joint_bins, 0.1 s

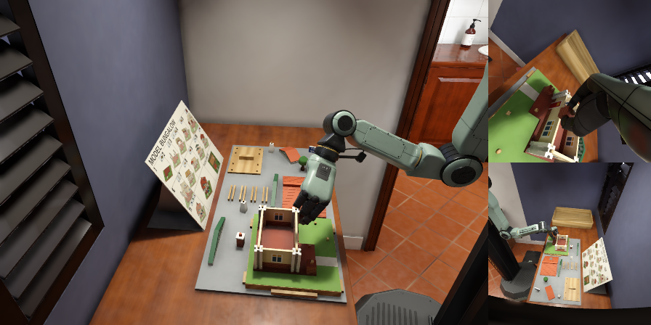R joints -12 1 113 36 -90 -84, 492 209 156, 35 6 -94, -12 99 2, 8, tips 20 39 148, 21 76 149, 8 54 75, -13 52 67. Torso joints 811. Base. Camera 419 915 809, 27 -78 -57, -95 -32 -1

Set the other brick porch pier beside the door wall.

127 124 123 129 133 120 0 128 128 128 128 128 128 128 128 128 128 128 128 128 128 128 128
